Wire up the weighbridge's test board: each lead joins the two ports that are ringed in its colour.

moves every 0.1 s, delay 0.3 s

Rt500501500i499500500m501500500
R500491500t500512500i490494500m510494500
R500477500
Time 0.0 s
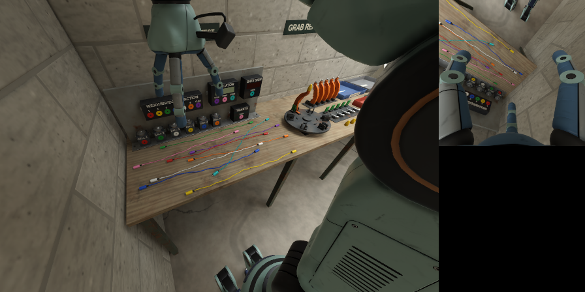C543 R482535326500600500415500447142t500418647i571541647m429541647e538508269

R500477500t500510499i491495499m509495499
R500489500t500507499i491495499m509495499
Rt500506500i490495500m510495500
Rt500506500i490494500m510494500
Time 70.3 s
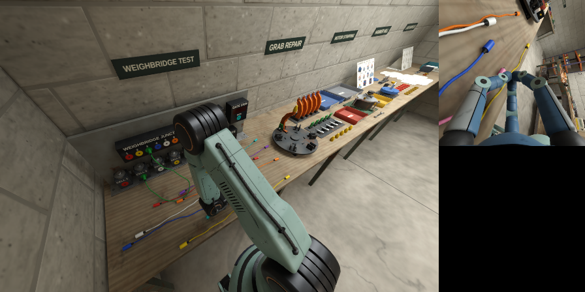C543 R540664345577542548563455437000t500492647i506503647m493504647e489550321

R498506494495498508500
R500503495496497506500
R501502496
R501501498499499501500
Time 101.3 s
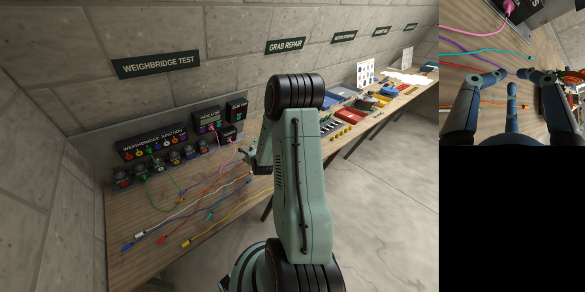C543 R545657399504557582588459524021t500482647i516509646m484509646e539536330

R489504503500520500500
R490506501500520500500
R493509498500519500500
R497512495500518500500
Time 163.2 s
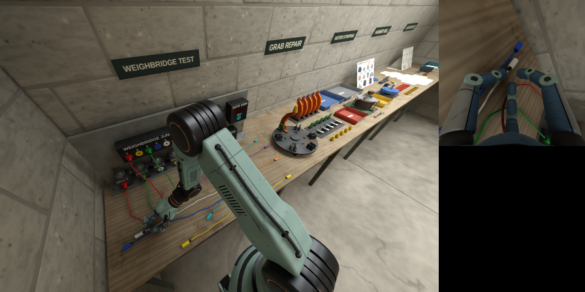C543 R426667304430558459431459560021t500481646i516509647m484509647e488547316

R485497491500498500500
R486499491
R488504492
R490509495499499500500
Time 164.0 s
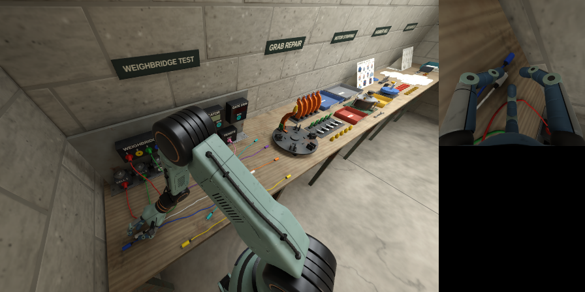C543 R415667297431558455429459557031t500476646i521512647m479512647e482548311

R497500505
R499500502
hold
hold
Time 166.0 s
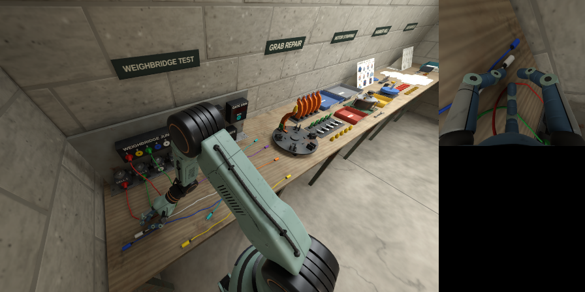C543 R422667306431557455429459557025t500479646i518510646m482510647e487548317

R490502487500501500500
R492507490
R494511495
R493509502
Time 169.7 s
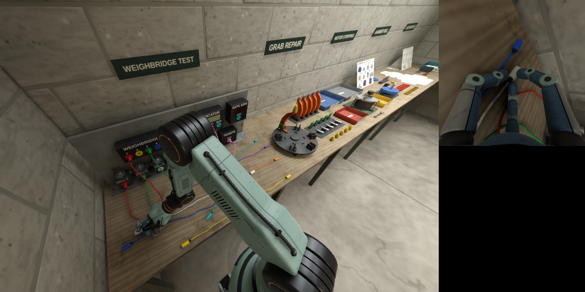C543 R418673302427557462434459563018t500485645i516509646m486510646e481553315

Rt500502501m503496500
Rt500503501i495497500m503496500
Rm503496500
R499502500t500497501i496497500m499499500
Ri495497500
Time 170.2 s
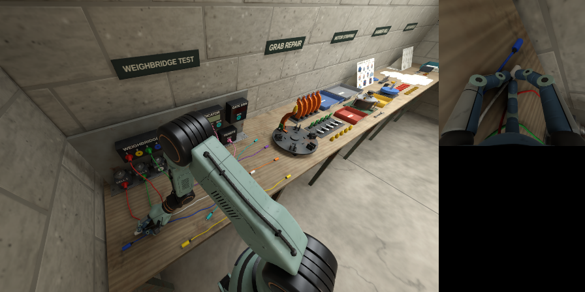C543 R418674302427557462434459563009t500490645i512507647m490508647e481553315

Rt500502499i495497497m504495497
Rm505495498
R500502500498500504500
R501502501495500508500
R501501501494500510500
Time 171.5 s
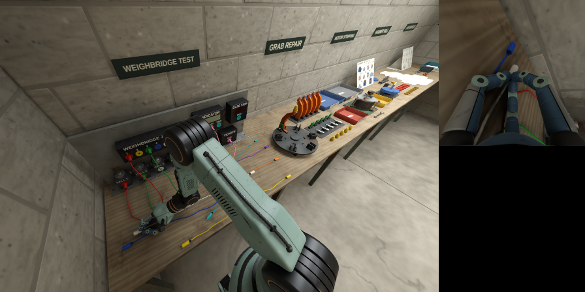C543 R418670302420543457440455566003t500490646i507503645m491507647e482557319

hold
R500500500
hold
R502500500
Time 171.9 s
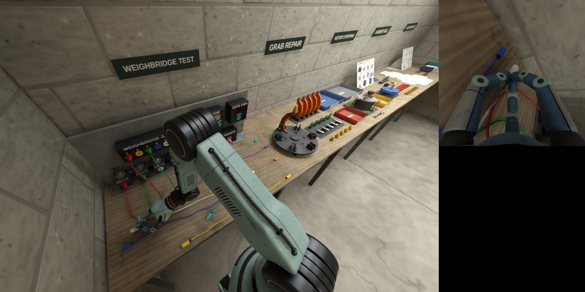C543 R418663303420543457440455566003t500490646i506503645m491507647e484552317

R509499499
R518497499500501500500
R527496501
R533495503500502500500
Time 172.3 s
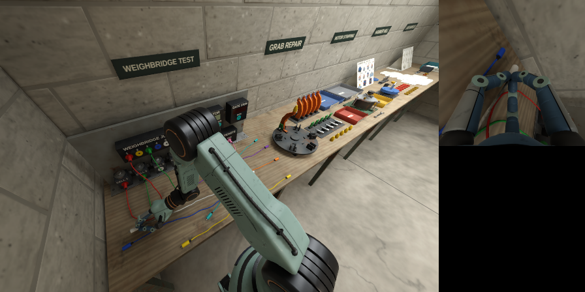C543 R419663302420542457440455566003t500490646i506503645m491507647e485552317

R538493508500504500500
R541491515500506500500
R542489524500508500500t500504499i498499499m504496497
R540489531500510500500i497499499m505495497
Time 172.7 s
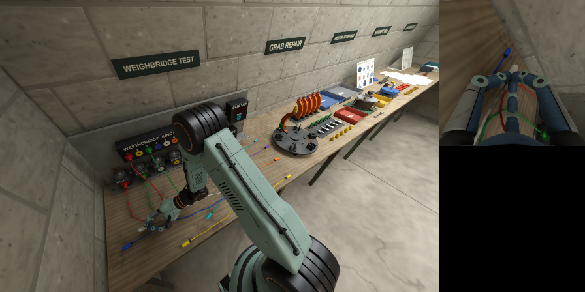C543 R429662303419542459442455567003t500490646i506503645m491507647e490549320

R537488536500512500500t500505498i497498498
R535488538500513499500m506495497
R532490539500515500500i497498499
R527493537500517500500
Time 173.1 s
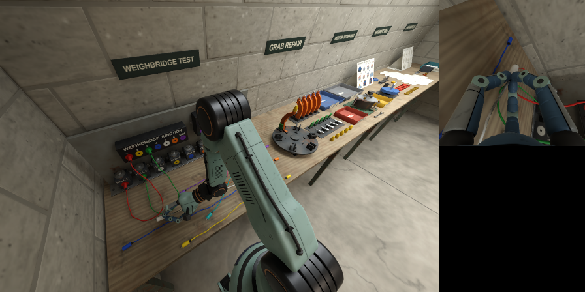C543 R448656315414542471452454575002t500490647i506503645m492507647e508542327

R519497534500519500500t500504498i498499499m505495497
R510501527500518500500m504495497
R504505523500519500500i498499499m505495497
R501506521500519500500m504496497
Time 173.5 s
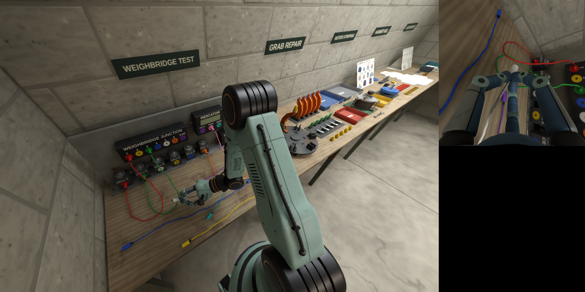C543 R460653330410542489468455583002t500490647i506503645m492507647e518539329

R500507519500519500500m505495497
R499507519500519500500t500505498
R498507520500519500500t500504498
R498506520500519500500t500505498
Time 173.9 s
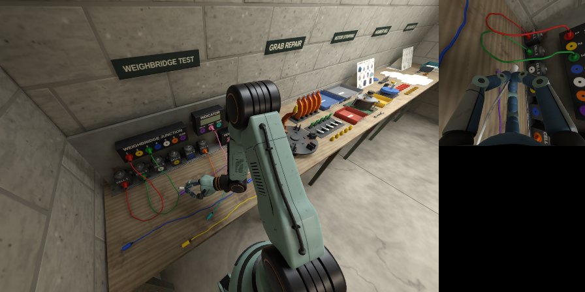C543 R463655343411543517495455589002t500490647i505503645m492507647e517541330

R498506519500519500500i497498498m506495496
R496507519500519500500
R491507519500519500500
R486507518500519500500
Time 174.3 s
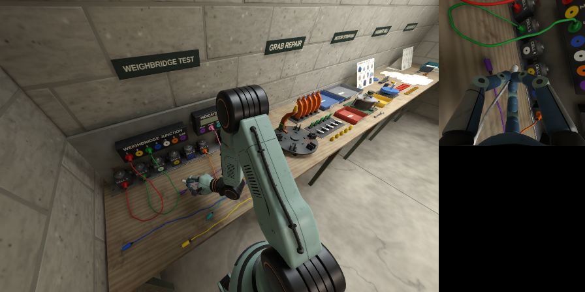C543 R462657351418543538517455588002t500490647i505503645m492507647e512543330

R479507517500519500500
R472507515500519500500
R462507510500518500500
R454507504500517500500
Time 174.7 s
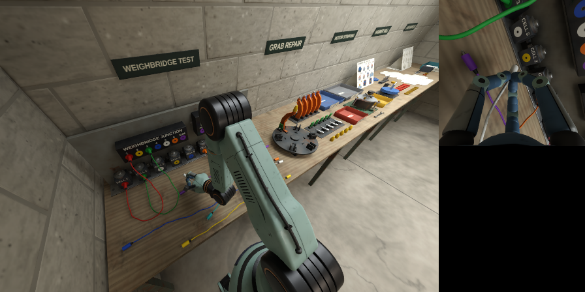C543 R458661361433543561543455578001t500490647i505503645m492507647e497547324

R454507496500512500500
R456505491500507500500
R463504491499504500500
R470503492499502500500i498499499m505495497
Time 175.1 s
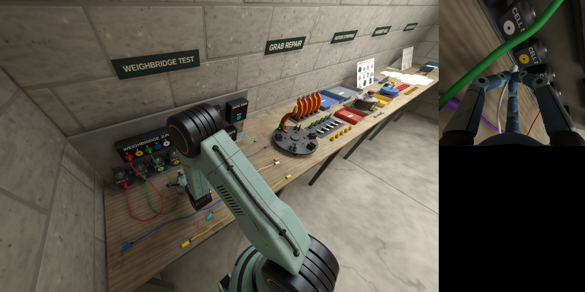C543 R443664365451543576561455565001t500490647i505503645m492507647e481551313

R479503497500501500500t500504498m504495497
R484504502
R492503503
R497501501
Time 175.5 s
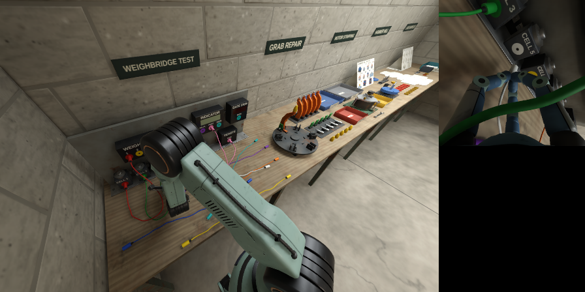C543 R429666362455543578564455562002t500490647i505503645m492507647e474554306

hold
hold
R498500504501501500500
R496499508502502501500
R494499510502502501500
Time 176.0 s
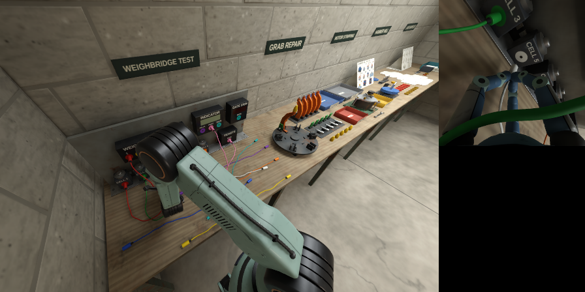C543 R426667363455543578564455562002t500490647i505503645m492507647e473555306

R493500510502501501500
R494500510
R495500509
R495499507
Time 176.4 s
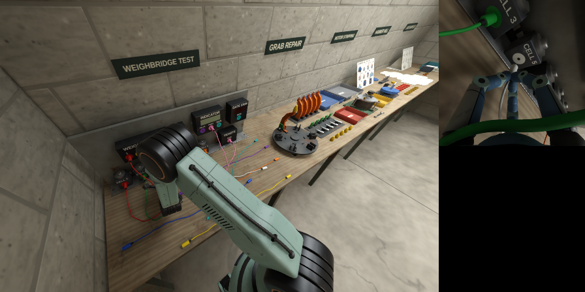C543 R424667366457541580566454559002t500490647i505503645m492507647e472557307

R496500506
R498500504
hold
hold
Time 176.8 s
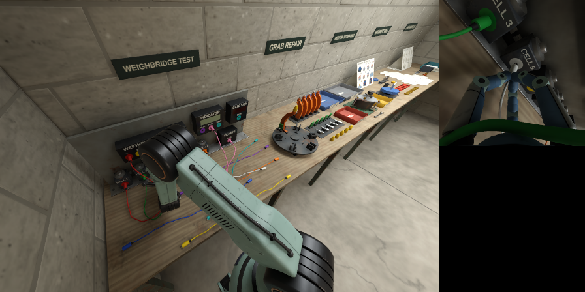C543 R422666369456540581566454559002t500490647i505503645m492507647e473558308

hold
R498501503506499504500t500506497i496498498m507494496
R498502505513497507500t500507497i495497497m508494495
R497503506515496508500t500506497i496498498m507494496
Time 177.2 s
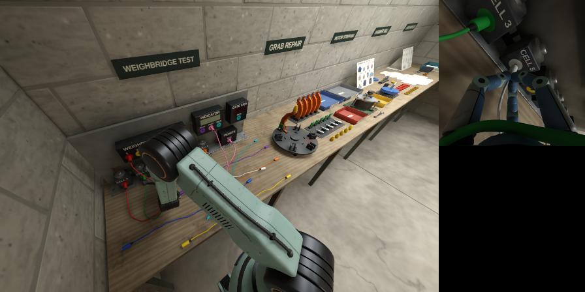C543 R421666370456540581566454559002t500490647i505503645m491507647e473558308

R496501506514496509500
R494500508509497506500
R493500511m509493495
R492500512t500506497i496497497m510493494
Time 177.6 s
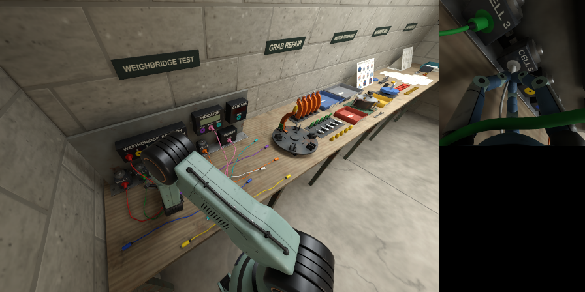C543 R421667371450523584568451554001t500491646i504503645m490506647e469569312

R492499513501500501500t500505498i497497498m509493496
R492499513
hold
R494500509
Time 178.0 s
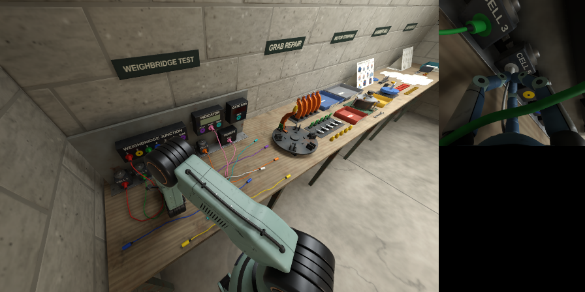C542 R420667373448517584569451553002t500491646i504503644m490507646e469571314

R497500505
R499500502
R500500500t500507497i496497497m510493494
R501500499
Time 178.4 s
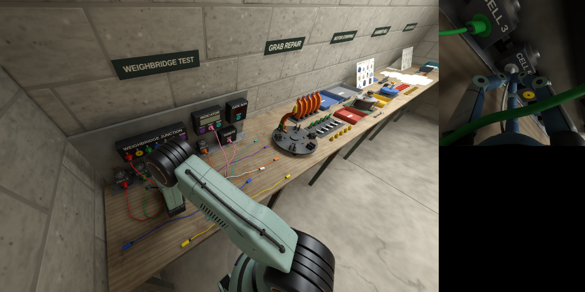C542 R420667373448517584569451553002t500491646i504503644m490507647e469571313

R502500498
Rt500506497i497498498m509494495
R501500498t500505498i498499499m508494496
Rt500506497i497498498m508494495
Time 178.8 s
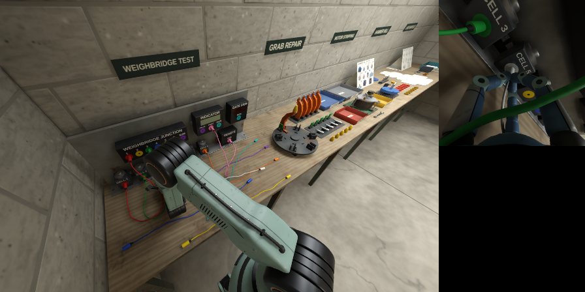C543 R421667371448516584569451553001t500490646i504503644m490507647e469571312

Rt500507497m509493495
Ri496497498m510493494
hold
Rt500503498i500499499m506495496
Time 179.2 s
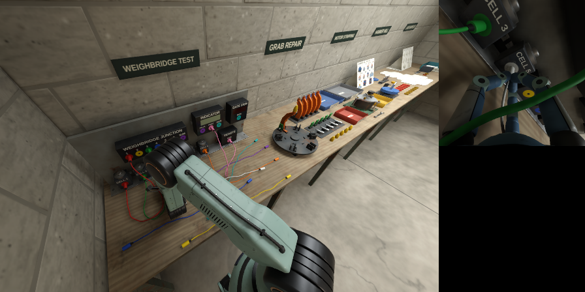C543 R421667371448516584570451552001t500491647i504503644m491507647e469571312

Rt500496499i507503501m499499498
Rt500491500i511506502m494502499
Rt500491500i511506502m493502500
Rt500492501m493503501
Rm497501500
hold
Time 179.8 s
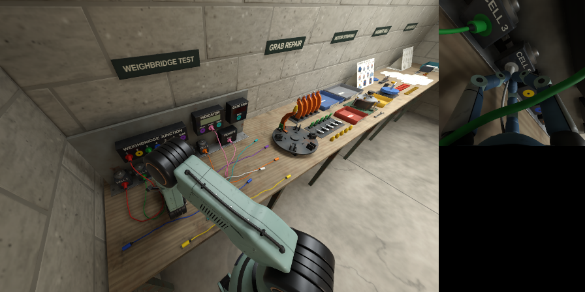C543 R421667371448516584569451553012t500485646i511506646m488508646e469571312

R501499499t500499500
R504496495
R509493491t500501499
R519492491499500499500
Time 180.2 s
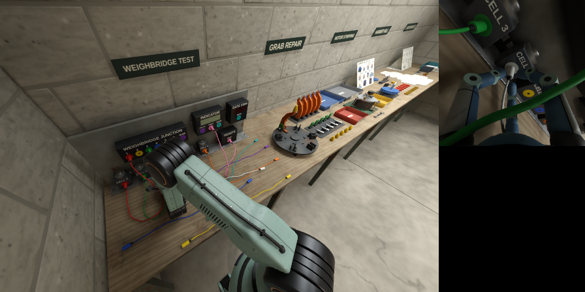C543 R421667371448516584569451553022t500479647i516509646m484509646e469571312

R529493493498500498500
R539493494496500497500t500501500
R546491496495501497500
R546485503495505497500
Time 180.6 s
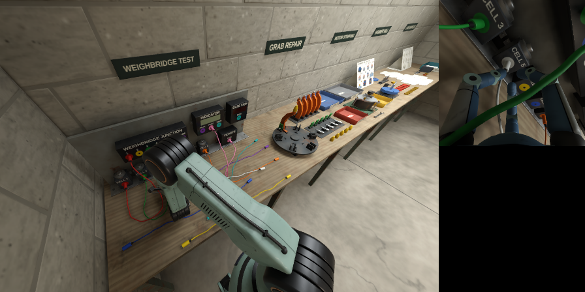C543 R427664368448518584569451553022t500480646i516509646m484509646e470567312

R545480510495509497500
R543475516495513498500
R541473519496516498500
R540474516496518498500
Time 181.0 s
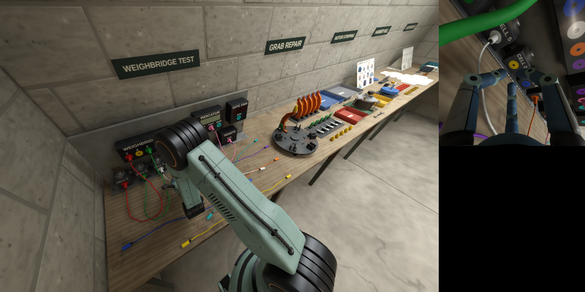C543 R448658368454527585570452553021t500481646i516509646m484509646e481554315

R540475512496518499500
R541478508496519499500
R541481504497519499500
R541484500497519500500
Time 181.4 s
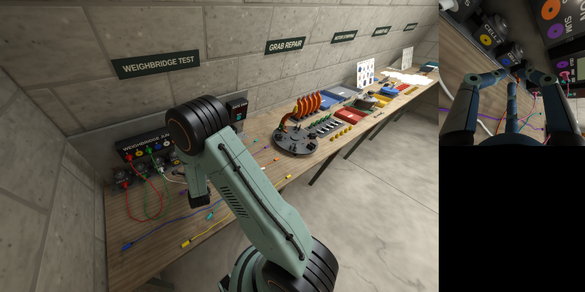C543 R465648374474533591579453540021t500481646i516509646m484509646e489542313

R541486497497519500500
R541487495497519500500
R541488495497519500500
R541490495497519500500
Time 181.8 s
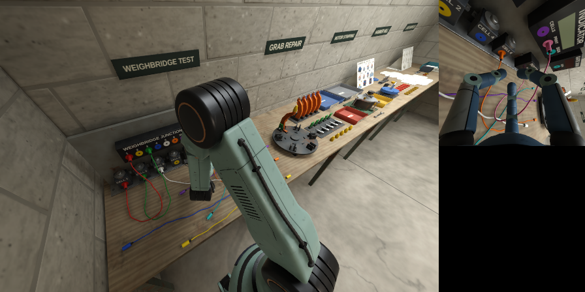C543 R483640376499537593587454520021t500481646i516509646m484509646e497532308

R541492496496520501500
R539496498496519501500
R539500500497519501500
R539506502497519501500
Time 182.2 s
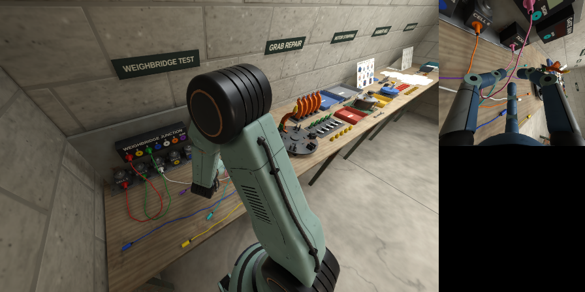C543 R502635374523542588589455498021t500481646i516509646m484509646e504526304

R539511504497519502500
R538516506497519502500
R537521508497518502500
R537526509497518503500
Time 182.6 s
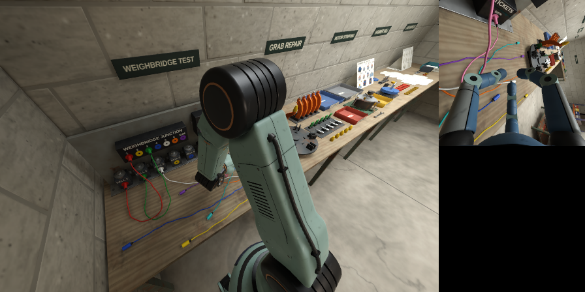C543 R520637373545547576586456476021t500481646i516509646m484509646e508524305

R537530510497518503500
R535532511497517503500
R532533510497516503500
R528532508498514503500
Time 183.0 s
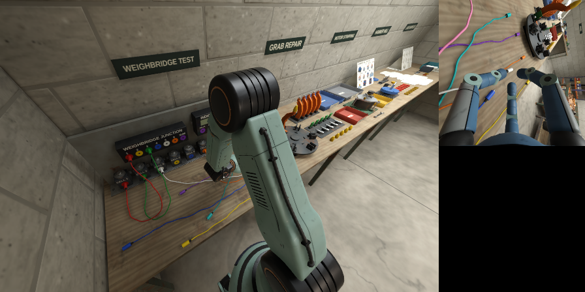C543 R537647376562552559578458455021t500481646i516509646m484509646e511530315

R522530505499510502500
R515524503499507501500
R510517502500505501500
R505509501
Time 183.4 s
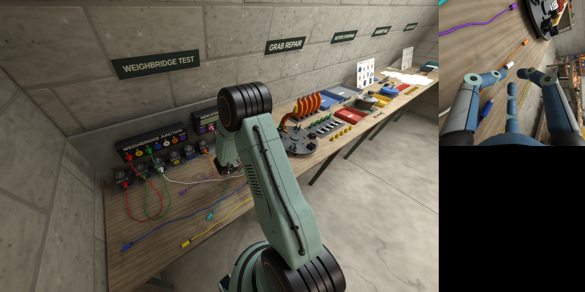C543 R550661380571556542568459440021t500481646i516509646m484509646e514541328

R502503500
hold
hold
R505499503500503500500t500495500i505503500m495503500
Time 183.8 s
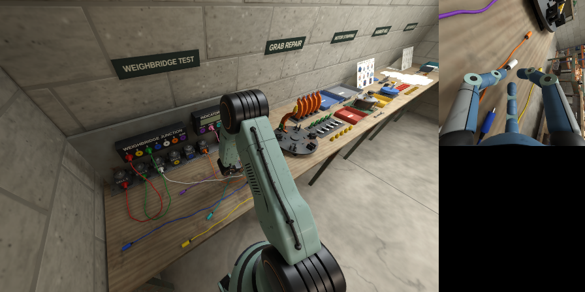C543 R554667380573557537565459436021t500481646i516509646m484509646e515547334

R510498507499505500500
R513498509499506500500i504502500
R513499509500506500500
R513501509501506500500
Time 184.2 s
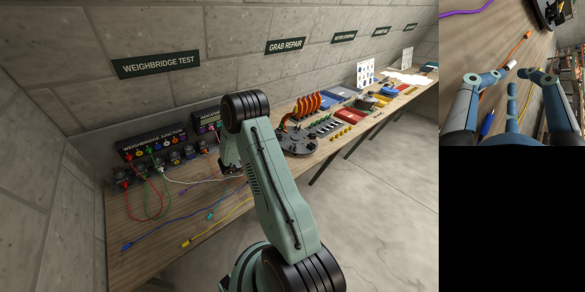C543 R556667381574557535563459434026t500479646i518510646m482510646e516547335

R512504508500505500500
R510509503500503500500
R507511499
R505508492
